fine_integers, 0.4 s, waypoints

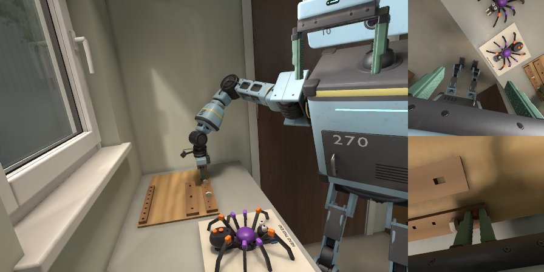R 197 -649 794, 0 0 -100, -66 -75 0, 13. L 431 -33 1272, 0 0 -100, 0 -100 0, 110. Base. Camera 888 70 1290, -69 -68 -27, -67 73 -12
19723,-64932,79448,-29364,11159,68,1286,43068,-3311,127170,-31407,-31,9,11000,0,0,0

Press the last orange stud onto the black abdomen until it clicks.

19817,-64888,80144,-29363,11153,66,0,43072,-3316,127166,-31406,-31,9,11000,0,-1,0
